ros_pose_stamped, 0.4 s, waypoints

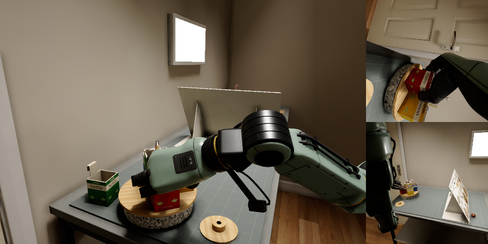R 495 511 110, 75 -31 -58, 38 93 -1, 53, tips 19 19 149, 31 91 150, 8 91 150, -14 52 68. Base. Camera 123 780 375, 73 -64 -26, -66 -75 0
pose: {position: {x: 0.4952, y: 0.5114, z: 0.1101}, orientation: {x: 0.168, y: 0.874, z: -0.093, w: 0.447}}
gripper: {position: 0.0526}
thumb: {thumb_x: 0.0195, thumb_y: 0.0190, thumb_z: 0.1489}
index: {index_x: 0.0309, index_y: 0.0908, index_z: 0.1502}
middle: {middle_x: 0.0078, middle_y: 0.0906, middle_z: 0.1501}
ring: {ring_x: -0.0137, ring_y: 0.0518, ring_z: 0.0678}
base: {forward: 0.0000, left: 0.0000, turn_left: 0.000}

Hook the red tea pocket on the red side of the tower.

pose: {position: {x: 0.4912, y: 0.4935, z: 0.1099}, orientation: {x: 0.042, y: 0.889, z: -0.029, w: 0.456}}
gripper: {position: 0.0378}
thumb: {thumb_x: 0.0201, thumb_y: 0.0298, thumb_z: 0.1478}
index: {index_x: 0.0308, index_y: 0.0866, index_z: 0.1498}
middle: {middle_x: 0.0075, middle_y: 0.0848, middle_z: 0.1488}
ring: {ring_x: -0.0137, ring_y: 0.0519, ring_z: 0.0678}
